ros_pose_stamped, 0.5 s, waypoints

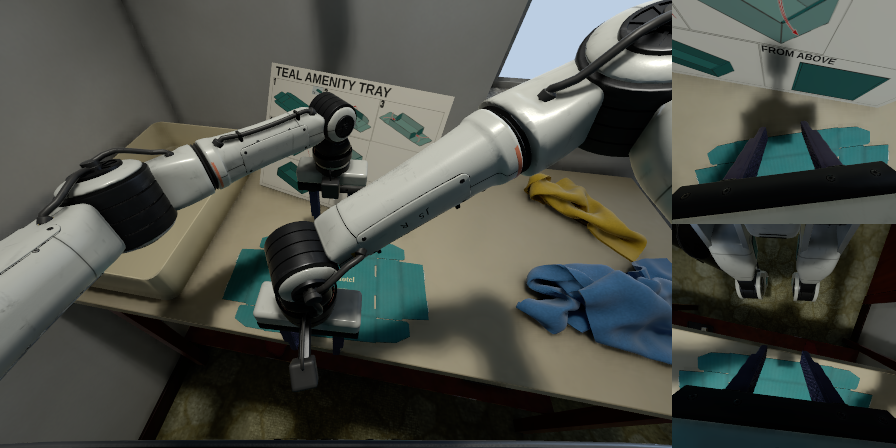R 284 34 36, 0 0 -100, 11 99 0, 60. L 548 7 35, 0 0 -100, -10 -99 0, 60. Base. Head 0 50. Camera 147 0 517, 64 0 -77, 0 -100 0
right_pose: {position: {x: 0.2837, y: 0.0343, z: 0.0355}, orientation: {x: -0.053, y: -0.999, z: -0.001, w: 0.002}}
right_gripper: {position: 0.0597}
left_pose: {position: {x: 0.5478, y: 0.0067, z: 0.0354}, orientation: {x: 0.999, y: -0.052, z: -0.001, w: 0.001}}
left_gripper: {position: 0.0598}
base: {forward: 0.0000, left: 0.0000, turn_left: 0.000}
head: {pan: 0.001, tilt: 0.881}

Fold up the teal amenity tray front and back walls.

right_pose: {position: {x: 0.2861, y: 0.0349, z: 0.0112}, orientation: {x: -0.073, y: -0.997, z: 0.003, w: 0.003}}
left_pose: {position: {x: 0.5450, y: 0.0072, z: 0.0113}, orientation: {x: 0.999, y: -0.031, z: -0.001, w: 0.005}}
base: {forward: -0.0001, left: 0.0000, turn_left: 0.000}
head: {pan: 0.010, tilt: 0.871}
